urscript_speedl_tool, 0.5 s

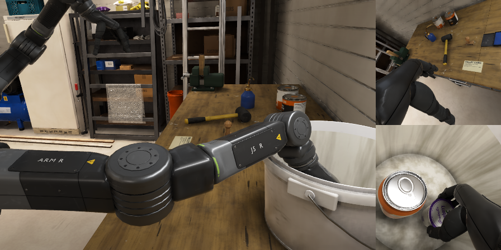R 265 414 501, -13 99 2, 98 13 -14, 53, tips 15 14 124, 22 81 126, 4 83 126, -13 77 122, -28 79 109. L -272 86 988, 0 100 0, -82 0 -58, 96, tips 15 12 123, 21 -106 124, 4 -106 125, -13 -107 122, -28 -104 102. Camera 469, -1 36 93, 100 4 0

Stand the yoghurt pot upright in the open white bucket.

speedl(in_tool([0.000, 0.000, 0.000, 0.00, 0.00, 0.00]), a=5) # right
rq_move(106) # right
set_thumb([0.000, -0.045, 0.006]) # right
set_index([0.001, 0.025, 0.002]) # right
set_middle([0.000, 0.023, 0.003]) # right
set_ring([-0.001, 0.010, 0.001]) # right
set_little([0.000, 0.003, 0.000]) # right
speedl(in_tool([0.000, 0.000, 0.000, 0.00, 0.00, 0.00]), a=5) # left
rq_move(0) # left
set_thumb([0.000, 0.000, 0.000]) # left
set_index([0.000, 0.000, 0.000]) # left
set_middle([0.000, 0.000, 0.000]) # left
set_ring([0.000, 0.000, 0.000]) # left
set_little([0.000, 0.000, 0.000]) # left
